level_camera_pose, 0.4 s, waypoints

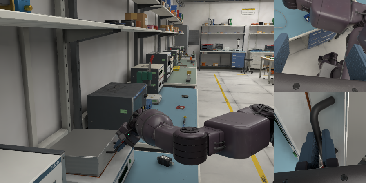R -81 476 1077, -61 78 14, -76 -63 16, 10. L 465 130 598, -60 49 63, 71 -3 70, 94. Camera 1467, 0 21 98, 100 0 0
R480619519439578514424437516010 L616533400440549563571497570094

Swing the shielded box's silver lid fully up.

R471597522429568517433427515000
